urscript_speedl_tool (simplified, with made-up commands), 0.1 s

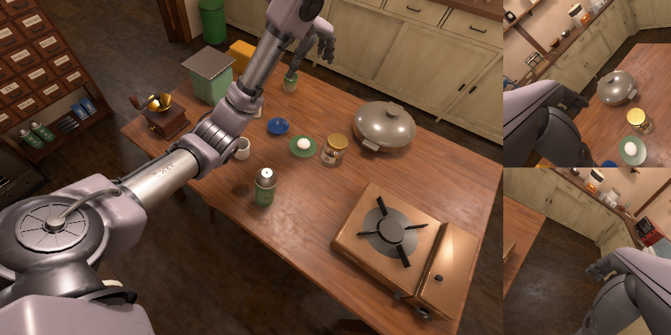R 592 380 -199, 0 100 0, 85 0 53, 96, tips 15 -12 123, 26 105 124, 5 106 125, -16 106 122, -40 102 103. L 142 380 521, 0 100 0, -85 0 -53, 96, tips 15 12 123, 26 -105 124, 5 -106 125, -16 -106 122, -40 -102 103. Base. Head 58 59. Camera 1518, 0 86 52, 100 0 0

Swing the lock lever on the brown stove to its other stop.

right: speedl(in_tool([0.000, 0.000, 0.000, 0.00, 0.00, 0.00]), a=5)
right: rq_move(0)
right: set_thumb([0.000, 0.000, 0.000])
right: set_index([0.000, 0.000, 0.000])
right: set_middle([0.000, 0.000, 0.000])
right: set_ring([0.000, 0.000, 0.000])
right: set_little([0.000, 0.000, 0.000])
left: speedl(in_tool([0.000, 0.000, 0.000, 0.00, 0.00, 0.00]), a=5)
left: rq_move(0)
left: set_thumb([0.000, 0.000, 0.000])
left: set_index([0.000, 0.000, 0.000])
left: set_middle([0.000, 0.000, 0.000])
left: set_ring([0.000, 0.000, 0.000])
left: set_little([0.000, 0.000, 0.000])
set_base([0.010, -0.025, 0.11])
set_head([0.00, 0.00])
